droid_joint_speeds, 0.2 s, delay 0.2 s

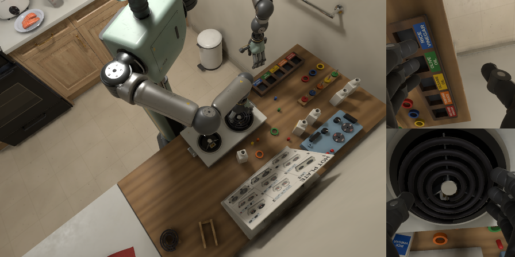R joints 83 4 -109 91 -70 -9 111, 449 36 107, 3 1 -100, 41 91 2, 88, tips 0 -54 145, 23 52 147, 0 52 146, -23 52 147. L joints 96 70 -112 124 -75 -8 102, 393 344 185, 0 0 -100, -75 66 0, 73, tips 0 46 145, 23 -45 147, 0 -45 147, -23 -45 147. Torso joints 915. Base. Camera 615 -493 1204, -29 29 -91, 87 47 -13

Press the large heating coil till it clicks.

[-0.07, -0.03, -0.05, -0.12, 0.07, -0.02, -0.09, 0.30, 0.000, 0.000, 0.000, 0.000, 0.000, 0.000, 0.000, 0.000, 0.000, 0.000, 0.000, 0.000, 0.00, -0.02, 0.00, -0.03, 0.00, 0.01, -0.02, 0.41, 0.000, 0.000, 0.000, 0.000, 0.000, 0.000, 0.000, 0.000, 0.000, 0.000, 0.000, 0.000, -0.001, 0.000, 0.000, 0.00]
